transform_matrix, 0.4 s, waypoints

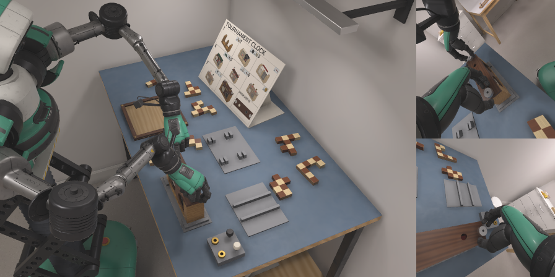R 513 -128 140, -1 0 -100, 93 -37 -1, 36, tips 15 22 124, 23 72 125, 7 73 125, -10 41 63, -22 40 56. L 448 52 140, 0 2 -100, -20 98 2, 35, tips 16 -21 124, 24 -71 125, 6 -71 125, -10 -41 61, -22 -40 57. Base. Camera 520 -858 1096, 4 71 -70, 100 -5 0
right matrix: 0.368 0.930 -0.009 0.513 0.930 -0.368 0.000 -0.128 -0.004 -0.009 -1.000 0.140; gripper: 0.036; thumb: 0.015 0.022 0.124; index: 0.023 0.072 0.125; middle: 0.007 0.073 0.125; ring: -0.010 0.041 0.063; little: -0.022 0.040 0.056
left matrix: -0.980 -0.198 0.000 0.448 -0.198 0.980 0.016 0.052 -0.003 0.016 -1.000 0.140; gripper: 0.035; thumb: 0.016 -0.021 0.124; index: 0.024 -0.071 0.125; middle: 0.006 -0.071 0.125; ring: -0.010 -0.041 0.061; little: -0.022 -0.040 0.057
base: 0.000 0.000 0.000

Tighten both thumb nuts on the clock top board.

right matrix: -0.144 0.990 -0.004 0.515 0.990 0.144 -0.001 -0.129 0.000 -0.004 -1.000 0.140; gripper: 0.035; thumb: 0.015 0.021 0.124; index: 0.024 0.073 0.125; middle: 0.007 0.072 0.125; ring: -0.010 0.041 0.066; little: -0.022 0.040 0.058
left matrix: -0.754 -0.657 -0.004 0.447 -0.657 0.754 0.008 0.051 -0.002 0.009 -1.000 0.139; thumb: 0.015 -0.021 0.124; ring: -0.010 -0.041 0.064; little: -0.021 -0.040 0.059
